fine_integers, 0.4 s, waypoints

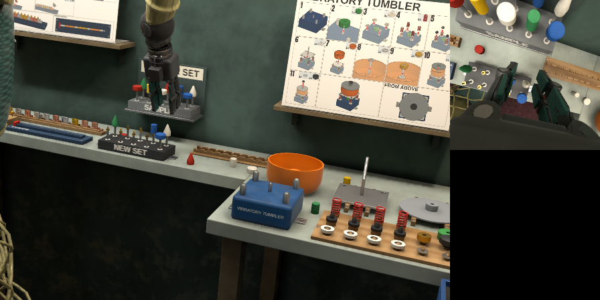R 599 23 142, 25 24 -94, 68 -73 -1, 40. Camera -31 -1448 520, 47 83 -30, 88 -47 8
59871,2301,14211,-27607,-10775,-4952,3978

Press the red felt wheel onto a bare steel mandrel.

51851,9744,15126,-27546,-10748,-5211,4174
